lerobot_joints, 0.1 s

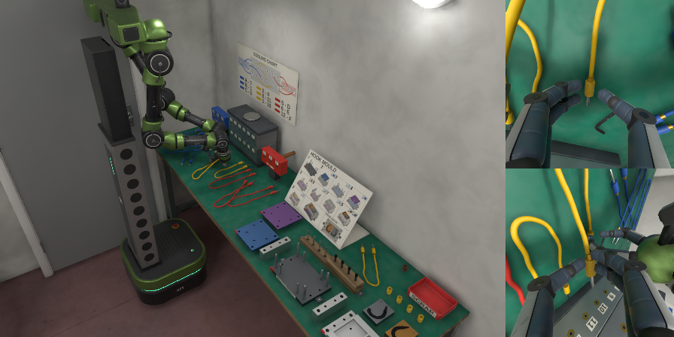R joints 15 -18 100 10 -73 -107, 369 -173 906, 15 73 -66, -13 68 72, 8, tips 0 -14 143, 12 10 145, -12 13 146. L joints -52 20 52 -18 -108 -22, 373 -86 858, 5 1 -100, -26 97 0, 24, tips 0 21 145, 12 -20 146, -12 -20 146. Torso joints 816. Base. Camera -477 -1852 2150, 44 69 -57, 84 -54 -1
{"right_j1.pos": 15.2, "right_j2.pos": -18.0, "right_j3.pos": 100.2, "right_j4.pos": 10.3, "right_j5.pos": -73.0, "right_j6.pos": -106.6, "right_grip.pos": 6, "right_thumb_x.pos": 0.0, "right_thumb_y.pos": -13.8, "right_thumb_z.pos": 143.5, "right_index_x.pos": 11.5, "right_index_y.pos": 9.6, "right_index_z.pos": 145.3, "right_middle_x.pos": -11.5, "right_middle_y.pos": 12.8, "right_middle_z.pos": 145.9, "left_j1.pos": -51.7, "left_j2.pos": 20.3, "left_j3.pos": 52.4, "left_j4.pos": -18.1, "left_j5.pos": -108.4, "left_j6.pos": -22.5, "left_grip.pos": 19, "left_thumb_x.pos": 0.0, "left_thumb_y.pos": 20.8, "left_thumb_z.pos": 145.0, "left_index_x.pos": 11.5, "left_index_y.pos": -19.9, "left_index_z.pos": 146.3, "left_middle_x.pos": -11.5, "left_middle_y.pos": -19.9, "left_middle_z.pos": 146.3, "t1.pos": 816.0, "forward.pos": 0.0, "left.pos": 0.0, "turn_left.pos": 0.0}

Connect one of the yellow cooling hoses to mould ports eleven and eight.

{"right_j1.pos": 15.2, "right_j2.pos": -17.9, "right_j3.pos": 100.0, "right_j4.pos": 10.3, "right_j5.pos": -73.1, "right_j6.pos": -106.5, "right_grip.pos": 0, "right_thumb_x.pos": 0.0, "right_thumb_y.pos": 4.5, "right_thumb_z.pos": 134.9, "right_index_x.pos": 11.5, "right_index_y.pos": -5.1, "right_index_z.pos": 138.6, "right_middle_x.pos": -11.5, "right_middle_y.pos": -2.5, "right_middle_z.pos": 139.1, "left_j1.pos": -52.8, "left_j2.pos": 21.8, "left_j3.pos": 46.1, "left_j4.pos": -18.1, "left_j5.pos": -103.7, "left_j6.pos": -19.6, "left_grip.pos": 13, "left_thumb_x.pos": 0.0, "left_thumb_y.pos": 14.8, "left_thumb_z.pos": 143.1, "left_index_x.pos": 11.5, "left_index_y.pos": -14.9, "left_index_z.pos": 145.3, "left_middle_x.pos": -11.5, "left_middle_y.pos": -14.9, "left_middle_z.pos": 145.3, "t1.pos": 816.1, "forward.pos": 0.1, "left.pos": 0.1, "turn_left.pos": 0.0}
